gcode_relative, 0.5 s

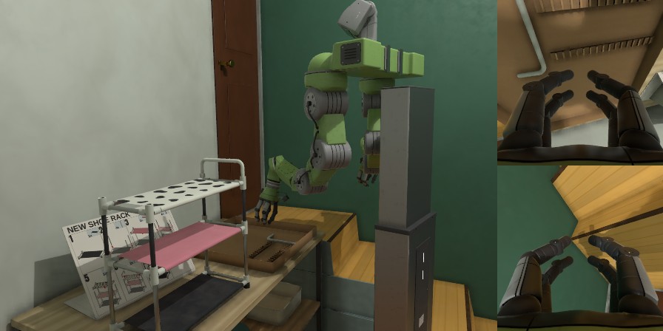R 315 -632 991, 23 -44 -87, 34 87 -35, 24, tips 19 -20 146, 18 20 147, -18 20 147, -18 -20 146. L 480 56 907, 16 23 -96, -11 97 22, 19, tips 18 18 147, 18 -17 146, -18 -18 147, -18 18 146. Base. Camera -553 1263 1373, 67 -73 -14, -74 -68 -3

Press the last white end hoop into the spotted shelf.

T1 G91 G1 X0.0 Y0.0 Z0.0 A0.0 B0.0 C0.0 S24.6
T2 G91 G1 X-37.4 Y-68.0 Z-53.3 A-11.1 B7.7 C3.9 S19.5
